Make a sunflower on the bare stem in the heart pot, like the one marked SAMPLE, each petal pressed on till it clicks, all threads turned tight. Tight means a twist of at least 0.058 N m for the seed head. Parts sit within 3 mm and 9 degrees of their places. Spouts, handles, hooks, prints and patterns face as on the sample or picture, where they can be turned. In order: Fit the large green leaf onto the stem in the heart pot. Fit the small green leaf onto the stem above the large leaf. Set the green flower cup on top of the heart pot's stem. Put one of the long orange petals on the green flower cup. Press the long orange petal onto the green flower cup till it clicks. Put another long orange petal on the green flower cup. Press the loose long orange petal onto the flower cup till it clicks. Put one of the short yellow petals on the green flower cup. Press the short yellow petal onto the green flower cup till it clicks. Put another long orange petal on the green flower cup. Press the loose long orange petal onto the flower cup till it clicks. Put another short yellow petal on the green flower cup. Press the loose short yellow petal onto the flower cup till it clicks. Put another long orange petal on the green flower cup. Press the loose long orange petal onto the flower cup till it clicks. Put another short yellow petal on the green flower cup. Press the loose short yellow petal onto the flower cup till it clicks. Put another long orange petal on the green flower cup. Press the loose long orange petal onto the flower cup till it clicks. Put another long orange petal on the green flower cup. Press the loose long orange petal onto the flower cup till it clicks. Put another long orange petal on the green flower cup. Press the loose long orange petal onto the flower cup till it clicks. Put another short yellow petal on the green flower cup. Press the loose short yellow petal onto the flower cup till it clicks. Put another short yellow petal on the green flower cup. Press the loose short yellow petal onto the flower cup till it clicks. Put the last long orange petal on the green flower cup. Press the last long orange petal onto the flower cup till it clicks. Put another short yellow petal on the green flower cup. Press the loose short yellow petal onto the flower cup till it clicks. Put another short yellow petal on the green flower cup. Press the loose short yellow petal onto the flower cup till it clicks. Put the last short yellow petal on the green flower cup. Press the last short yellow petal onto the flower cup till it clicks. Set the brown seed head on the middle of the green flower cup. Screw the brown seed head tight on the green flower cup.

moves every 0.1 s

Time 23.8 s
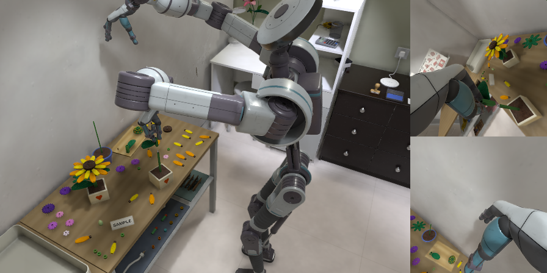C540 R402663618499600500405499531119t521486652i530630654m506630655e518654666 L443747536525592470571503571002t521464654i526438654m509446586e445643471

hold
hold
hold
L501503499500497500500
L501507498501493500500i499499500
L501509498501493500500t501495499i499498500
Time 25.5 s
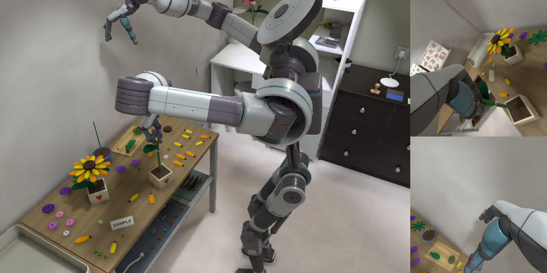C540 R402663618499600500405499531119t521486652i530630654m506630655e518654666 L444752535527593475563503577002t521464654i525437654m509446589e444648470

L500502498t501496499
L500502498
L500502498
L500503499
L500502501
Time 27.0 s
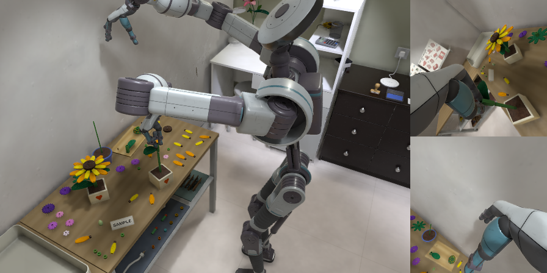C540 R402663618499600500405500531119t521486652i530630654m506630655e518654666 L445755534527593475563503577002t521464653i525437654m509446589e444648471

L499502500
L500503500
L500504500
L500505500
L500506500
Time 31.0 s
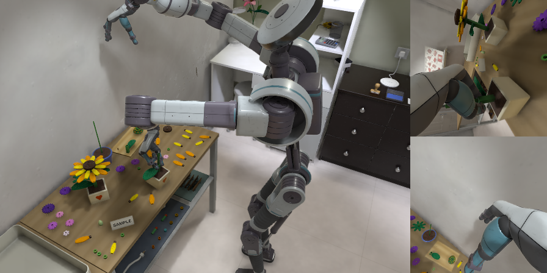C540 R402663617499600500405499531119t521486652i530630654m506630655e518654666 L443789534550575457563503578004t523464654i525433656m509446589e443677490

hold
Lt500502500i500500501
Lt500503500
hold
Lt500503500
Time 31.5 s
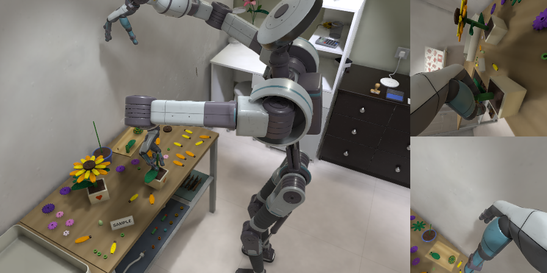C540 R402663618499600500405500531119t521486652i530630654m506630655e518654666 L443789534550575457563503578010t522466654i524426657m509446589e443677490

Lt500503500i501507499
Li501505499
Lt500502500i501505499
Lt500502500
hold
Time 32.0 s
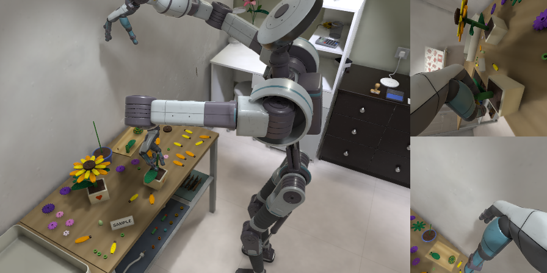C540 R402663617499600500405499531119t521486652i530630654m506630655e518654666 L443789534550575457563503578014t522469653i523423657m509446589e443677490

Lt500502500
Lt500502500
Li501504499
Lt500502500
Lt499495500i500504499m500500504
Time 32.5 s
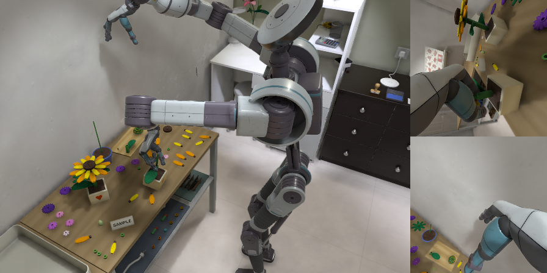C540 R402663617499600500405499531119t521486652i530630654m506630655e518654666 L443789534550575457563503578018t522471653i523421658m509446589e443677490

L502499501t499492500i500499497
L502495501t500496500i500493497
L498489503t500499500i500495495
L493484507i500499495
L489479510i501503497
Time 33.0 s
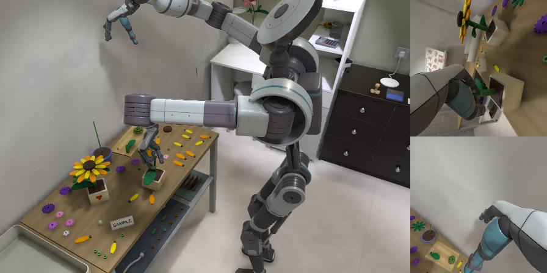C540 R402662618499600500405499531119t521486652i530630654m506630655e518653666 L442785535550575457563502577017t521466653i523413653m509446593e442675490

L488474511i501504499
L487469511i501507500m500500501e500480505
L488468510i500508500
L491474508i500508500
L495482506i500508500
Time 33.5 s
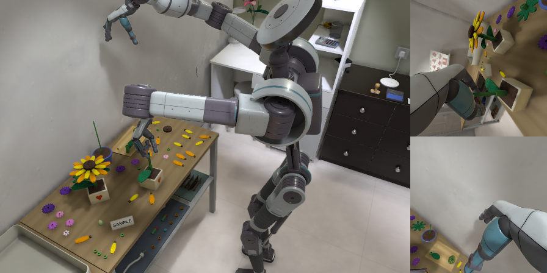C540 R402663618499600500405499531119t521486652i530630654m506630655e518654666 L436771540550575457563502577015t521466653i523415653m509446593e442666491

L497491503
Li500506500
hold
L500500501
hold
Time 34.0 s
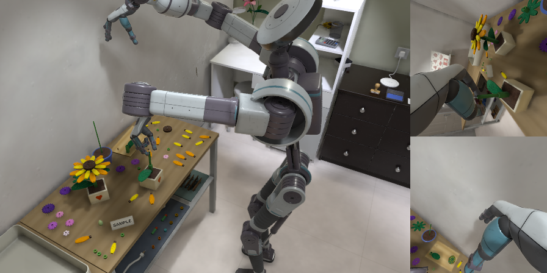C540 R402663618499600500405499531119t521486652i530630654m506630655e518654666 L435769541550575457563502577014t521466653i523418654m509446593e443665491

hold
L500501499500498500500i500503500
L498502497500496500500
L497502495500494500500i500503500
L497503494500493500500
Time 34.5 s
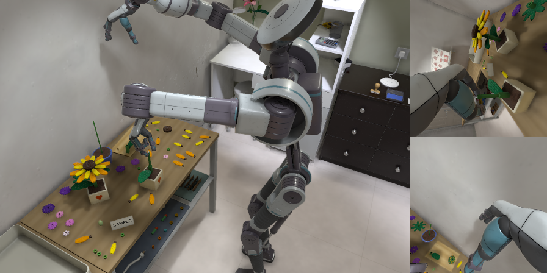C540 R402663618499600500405499531119t521486652i530630654m506630655e518654666 L434769539553575460558502581014t521466653i523417655m509446593e442666490

L497503493500492500500i500503499
L497503493500492500500
L496503493500493500500
L497503493500493500500m500500499
L497503493500492500500
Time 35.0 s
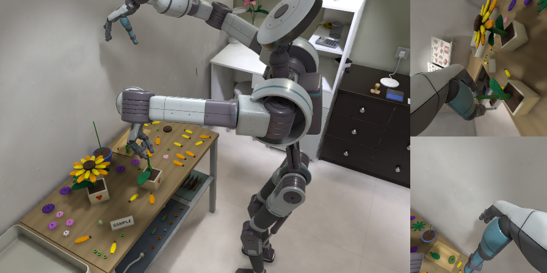C540 R402663618499600500405499531119t521486652i530630654m506630655e518654666 L433770536557575468546503589013t521466653i523420654m509446593e442669486

L496503493500492500500i500499500
L497502494500494500500i500498501e500501496
L498502495500495500500e500499497
Li500498500
L500501499
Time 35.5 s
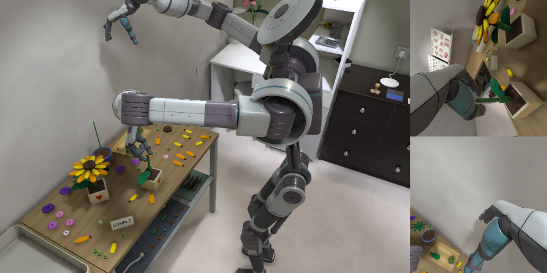C540 R402663618499600500405500531119t521486652i530630654m506630655e518654666 L432772534560575473538503593014t521466653i523418655m509446593e442670483

hold
hold
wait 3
Lt500498500i500501500
Lt500494500i500504500
hold
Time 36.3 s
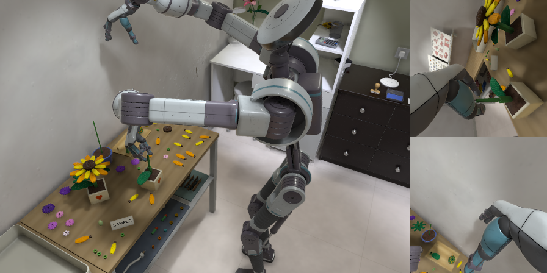C540 R402663618499600500405499531119t521486652i530630654m506630655e518654666 L431771534560575473538503592010t521463653i523419655m509446593e442669483

Lt500495500i500504500
Lt500495500i500504500
Lt500495500i501504500
Lt500495500i501504500
Lt500495500i501504500
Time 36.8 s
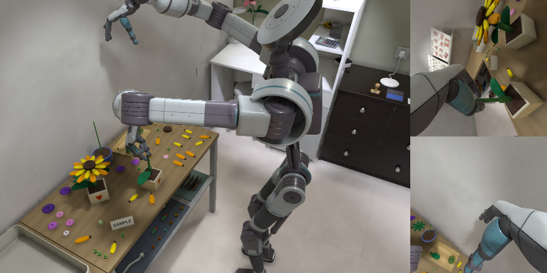C540 R402663618499600500405499531119t521486652i530630654m506630655e518654666 L431771534560575473538503592001t522457654i524425655m509446593e442669483

Lt500500499i500504500
Li500504500
Lt500500499i500504500
Li501504500
Lt500499500i501504500
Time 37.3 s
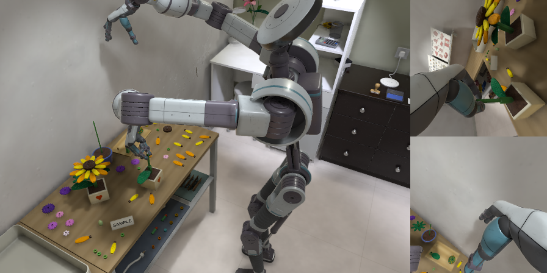C540 R402663618499600500405499531119t521486652i530630654m506630655e518654666 L431771534560575473538503592001t522460654i525431655m509446593e442669484

Li500504500
Lt500496499i500501499
Lt500491498i501504498m500500498
Lt500486496i501508496m500501496
Lt501484495i502511496
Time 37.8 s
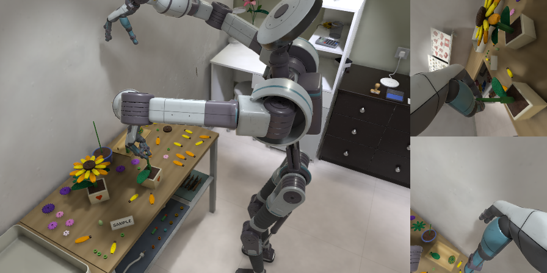C540 R402663618499600500405499531119t521486652i530630654m506630655e518654666 L431771534560575473538503592000t522458653i525434654m509446590e442669484

Lt501486496m500500496
Lm500500496
Lm500500496
Lm500500496
Lm500500496
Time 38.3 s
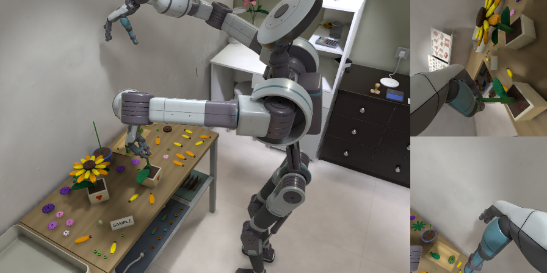C540 R402663618499600500405499531119t521486652i530630654m506630655e518654666 L431771534560575473538503592000t522457653i526435654m509446584e442669484

hold
L501500498m500500497
L501499498
L502498499500501500500m500499498
L505498500499504500500
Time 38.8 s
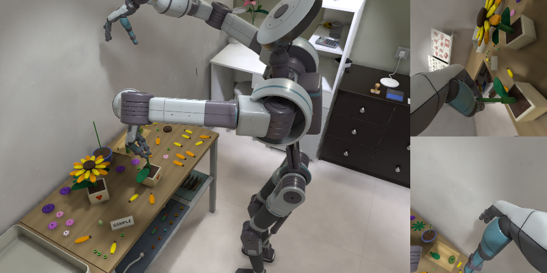C540 R402663618499600500405500531119t521486652i530630654m506630655e518654666 L431770534560576473539503592000t522457653i526434654m509446580e442669483

L508499501499507500500
L511499502499508500500m500499499
L512500502499509500500
L512501502499510500500
L511501503499510501500
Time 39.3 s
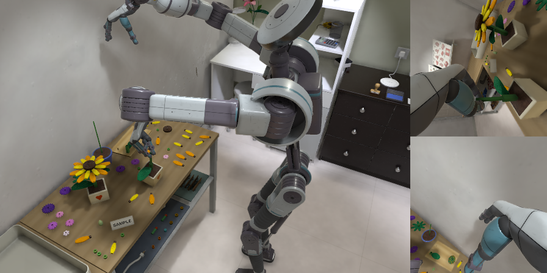C540 R402663618499600500405499531119t521486652i530630654m506630655e518654666 L436770535554575462553504585000t522457653i526434654m509445579e442667486

L511501503498509501500
L512501502498509500500
L512501502499509500500
L511501502499510500500
L511501502498510500500
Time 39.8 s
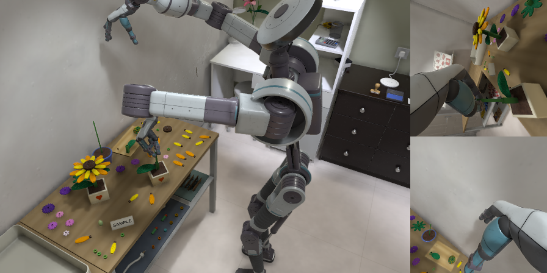C540 R402663618499600500405500531119t521486652i530630654m506630655e518654666 L442770536546575452567507574000t522457653i526436653m509445579e442665489

L510500502499508501500
L508500501499506501500t501488496i501507497e502495507
Le501496505
Lt499503501i498494503m500501514
L499501500t500503501i499497502
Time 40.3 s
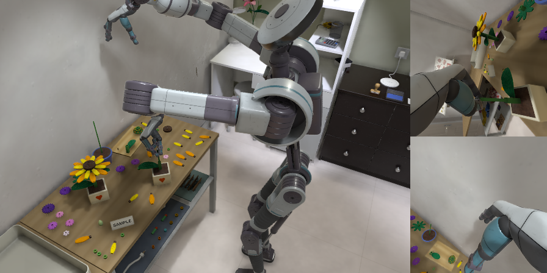C540 R402663618499600500405500531119t521486652i530630654m506630655e518654666 L445771536542574448572509569000t521455653i525436654m509446586e443664492

Lt501497499i500499500m500500510
Lt502489497i501507497m500500499
Lt503485496i502509496m500500496
Lt502487496m500500496
Lt501496499i500501499m500500496
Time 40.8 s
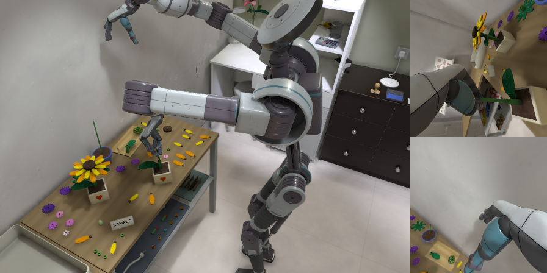C540 R402663618499600500405499531119t521486652i530630654m506630655e518654666 L444771537542575448572509569000t521452652i526437653m509446588e443664492

Lt501500500i499497501m500500496
Lm500500496
Lt501500500
Lt501495499i501504499m500499500
Lt502488497i502510496m500499500
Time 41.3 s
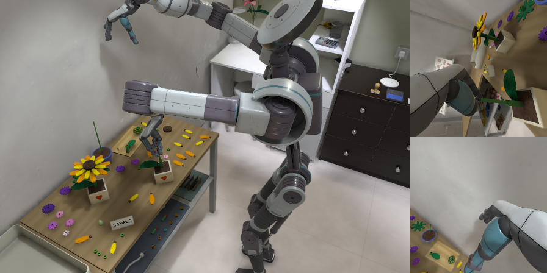C540 R402663618499600500405499531119t521486652i530630654m506630655e518654666 L444771537542575448572508569000t521454652i525436654m509445584e443664492

Lt502487496i502511496m500499498
Lt501491497i501507497m500500496
Lt501499499i500499500m500500496
Lt500501500i499497501m500500498
Li500497501m500500502
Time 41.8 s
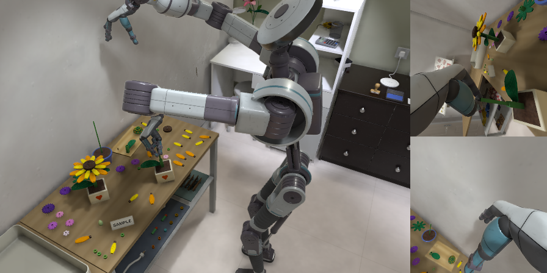C540 R402663618499600500405499531119t521486652i530630654m506630655e518654666 L444771537542575448572508569000t521454652i525435654m509445580e443664492

Lt501498500i500501500m500501504
Lt501492498i501507498
Lt502487496i502511495m500499500
Li502509496m500499497
Lt501495499i500502499m500500496
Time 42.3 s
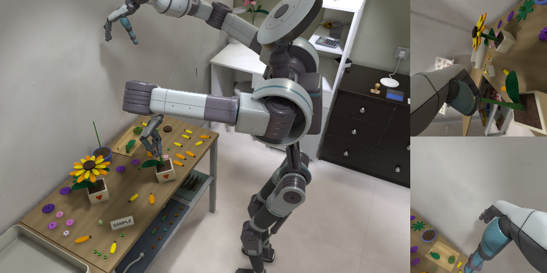C540 R402663618499600500405499531119t521486652i530630654m506630655e518654666 L444771537541575448572509569000t521452652i526437653m509444581e443664492

Lt500501500i499497501m500500497
Lt501502500m500500501
Lt501501500m500500503
Lt502495499i501504499m500501504
Lt502489497i502509497m500500502
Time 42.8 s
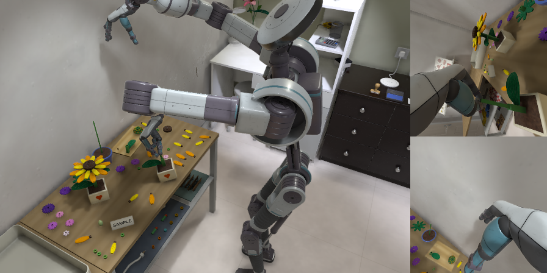C540 R402663618499600500405499531119t521486652i530630654m506630655e518654666 L444770536541575448572509569000t521453652i526436654m509445583e443664492

Lt502488496i502510496m500500499
Lt502492497i501507497m500500496
Lt501500500i500499500m500500496
Lt500502501i499497501m500499499
Lm500500502
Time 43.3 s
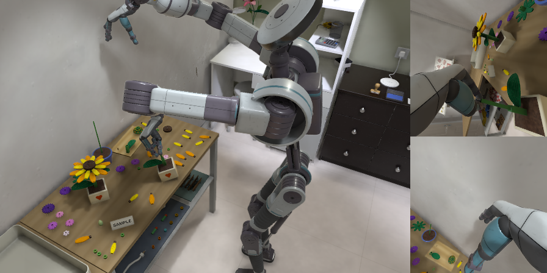C540 R402663618499600500405499531119t521486652i530630654m506630655e518654666 L444770537541575448572509569000t520454652i526435654m509445580e443664492

Lt501499500i500501500m500500504
Lt502492498i501507498
Lt502487496i502511496m500500501
Lt502489497i502508497m500500497
Lt501498499i500500499
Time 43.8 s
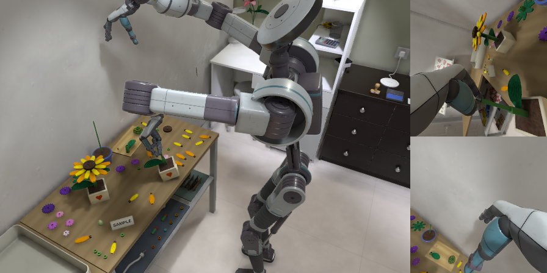C540 R402663618499600500405499531119t521486652i530630654m506630655e518654666 L444771537541575448572509569000t521452652i527437654m509445581e443664492

Lt501501500i499497501m500499497
Lm500500501
L500500500m500501504
Lt501494498i501506498m500501504
Lt502488496i502511495m500500501
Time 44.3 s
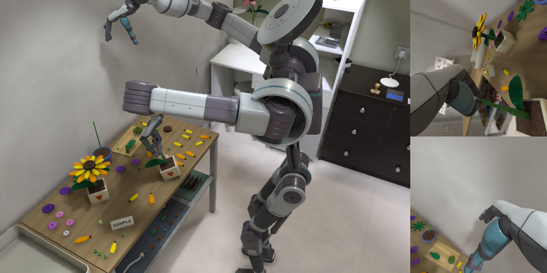C540 R402663618499600500405499531119t521486652i530630654m506630655e518654666 L444770537541575448572509569000t521453652i526436654m509445583e443664492

Lm500499498
Lt501494499i501504499m500500496
Lt500502501i499497501m500500496
Lm500500499
Lm500500503
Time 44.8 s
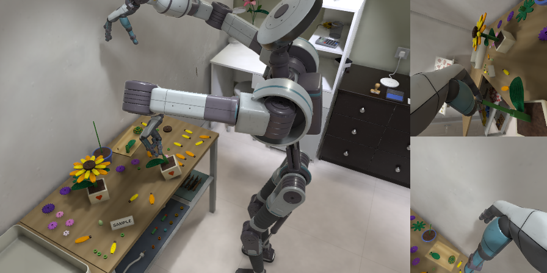C540 R402663618499600500405499531119t521486652i530630654m506630655e518654666 L444770537541575448572509569000t521454652i525434654m509445579e443664492

Lt500496499i500503499m500500505
Lt501490497i501508497m500500503
Lt502488496i502511496m500500499
Lt502490497i502509497m500500497
Lt501499500i500501500m500500496
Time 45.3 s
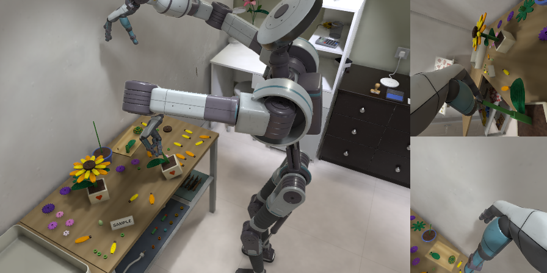C540 R402663618499600500405499531119t521486652i530630654m506630655e518654666 L444770536541575448572509569000t521451652i526437654m509445581e443664492

Lt500502500i499497501m500499498
Lm500500501
Lt501500500i500499500m500500504
Lt502494498i501505498m500501504
L499501501t502493498i501506498
